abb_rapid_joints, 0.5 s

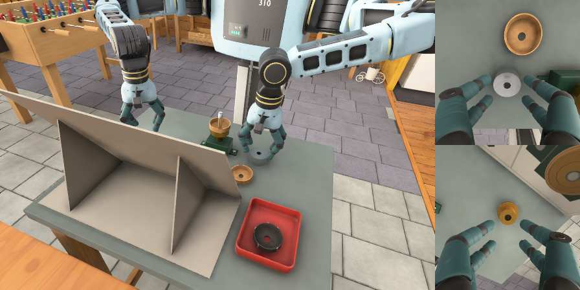R joints 87 39 -91 96 -93 88 -73, 490 -147 73, -1 -1 -100, 65 -76 0, 37, tips 18 -26 131, 19 27 131, -19 27 131, -19 -26 131. L joints 105 48 -117 121 -89 71 -14, 395 159 47, 0 0 -100, 10 -100 0, 48, tips 18 32 131, 19 -32 131, -19 -32 131, -19 32 131. Torso joints 656. Base. Camera 900 278 458, -70 -34 -63, -46 89 3
T_ROB_R: MoveAbsJ [86.6,38.9,-90.9,96.1,-92.9,87.7,-73.4], vmax, fine, tool0;
T_ROB_R: g_MoveTo 36.7;
T_ROB_R: Set_thumb [18.2,-26.3,131.1];
T_ROB_R: Set_index [18.6,26.6,130.9];
T_ROB_R: Set_middle [-18.6,26.9,131.2];
T_ROB_R: Set_ring [-18.6,-26.3,130.9];
T_ROB_L: MoveAbsJ [105.4,47.5,-117.3,120.6,-88.9,71.2,-14.1], vmax, fine, tool0;
T_ROB_L: g_MoveTo 47.8;
T_ROB_L: Set_thumb [18.3,31.9,131.2];
T_ROB_L: Set_index [18.6,-32.2,130.9];
T_ROB_L: Set_middle [-18.6,-31.8,131.1];
T_ROB_L: Set_ring [-18.6,31.5,130.7];
Set_torso [656.3];
Set_base [0.0,0.0,0.0];

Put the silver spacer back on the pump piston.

T_ROB_R: g_MoveTo 36.9;
T_ROB_R: Set_thumb [18.2,-26.5,131.1];
T_ROB_R: Set_index [18.6,27.0,131.0];
T_ROB_R: Set_middle [-18.6,27.2,130.8];
T_ROB_R: Set_ring [-18.6,-26.7,130.7];
T_ROB_L: MoveAbsJ [103.0,47.0,-118.5,119.8,-91.6,69.2,-13.4], vmax, fine, tool0;
T_ROB_L: g_MoveTo 16.4;
T_ROB_L: Set_thumb [18.3,19.1,129.4];
T_ROB_L: Set_index [18.6,-16.5,128.6];
T_ROB_L: Set_middle [-18.6,-15.9,128.3];
T_ROB_L: Set_ring [-18.6,16.5,128.4];
